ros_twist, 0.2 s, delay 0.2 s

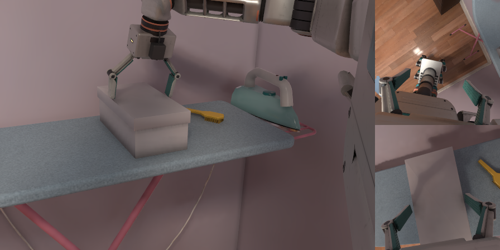R 565 -666 984, 24 -12 -96, -70 -71 -8, 144. L 340 -48 1271, 0 0 -100, 0 -100 0, 144. Camera 174 248 1281, 26 -90 -35, -96 -29 4

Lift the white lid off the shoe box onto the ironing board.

right_twist: {linear: {x: 0.004, y: 0.000, z: -0.029}, angular: {x: -0.10, y: 0.08, z: 0.00}}
right_gripper: {position: 0.144}
left_twist: {linear: {x: 0.000, y: 0.000, z: 0.000}, angular: {x: 0.00, y: 0.00, z: 0.00}}
left_gripper: {position: 0.144}
